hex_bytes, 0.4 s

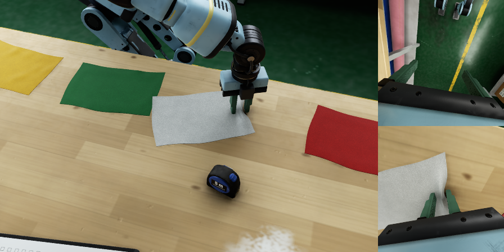R 122 789 706, -1 100 -1, 99 1 14, 26. L 241 564 1155, 0 100 0, 29 0 96, 110. Camera 802, -1 77 63, 100 2 0

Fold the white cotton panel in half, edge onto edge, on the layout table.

7FB7837F07FF8097F6E8C800800800800800800000
